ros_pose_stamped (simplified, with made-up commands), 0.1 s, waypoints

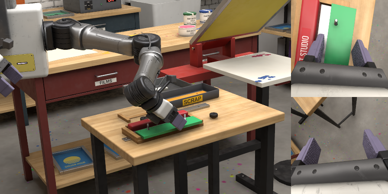R 492 57 198, 5 63 -77, 98 -19 -9, 94. L 553 551 40, -24 65 -72, 94 34 0, 61. Camera 1976 240 608, -94 15 -32, 17 98 -6
right_pose: {position: {x: 0.4917, y: 0.0570, z: 0.1983}, orientation: {x: -0.736, y: -0.587, z: -0.233, w: 0.245}}
right_gripper: {position: 0.0940}
left_pose: {position: {x: 0.5531, y: 0.5513, z: 0.0399}, orientation: {x: -0.531, y: -0.760, z: -0.214, w: 0.307}}
left_gripper: {position: 0.0612}

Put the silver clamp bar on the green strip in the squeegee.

right_pose: {position: {x: 0.4918, y: 0.0569, z: 0.1984}, orientation: {x: -0.736, y: -0.586, z: -0.233, w: 0.245}}
left_pose: {position: {x: 0.5531, y: 0.5513, z: 0.0459}, orientation: {x: -0.531, y: -0.760, z: -0.214, w: 0.308}}
